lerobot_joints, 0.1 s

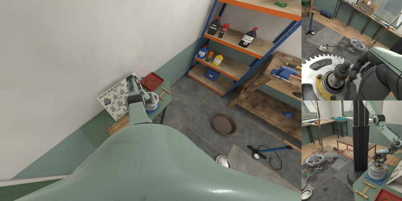R joints -11 46 27 -24 -108 157, 620 -3 140, 2 -16 -99, -80 -59 8, 0, tips 22 43 129, 27 69 131, 8 54 76, -13 51 67. Torso joints 827. Base. Head -3 58. Camera 99 -4 992, 53 -3 -85, -5 -100 0
{"j1.pos": -11.0, "j2.pos": 46.3, "j3.pos": 26.9, "j4.pos": -23.8, "j5.pos": -108.4, "j6.pos": 156.9, "grip.pos": 0, "thumb_x.pos": 22.0, "thumb_y.pos": 43.0, "thumb_z.pos": 129.0, "index_x.pos": 27.3, "index_y.pos": 69.5, "index_z.pos": 131.4, "middle_x.pos": 8.3, "middle_y.pos": 53.9, "middle_z.pos": 75.8, "ring_x.pos": -13.4, "ring_y.pos": 51.3, "ring_z.pos": 67.0, "t1.pos": 826.5, "forward.pos": 0.0, "left.pos": 0.0, "turn_left.pos": 0.0, "pan.pos": -3.1, "tilt.pos": 58.1}

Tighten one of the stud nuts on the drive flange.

{"j1.pos": -11.5, "j2.pos": 42.8, "j3.pos": 34.2, "j4.pos": -26.1, "j5.pos": -110.6, "j6.pos": 152.4, "grip.pos": 0, "thumb_x.pos": 23.0, "thumb_y.pos": 43.0, "thumb_z.pos": 129.0, "index_x.pos": 28.3, "index_y.pos": 69.5, "index_z.pos": 131.4, "middle_x.pos": 8.3, "middle_y.pos": 53.1, "middle_z.pos": 76.3, "ring_x.pos": -13.4, "ring_y.pos": 51.3, "ring_z.pos": 66.9, "t1.pos": 826.5, "forward.pos": 0.0, "left.pos": 0.0, "turn_left.pos": 0.0, "pan.pos": -3.1, "tilt.pos": 58.0}
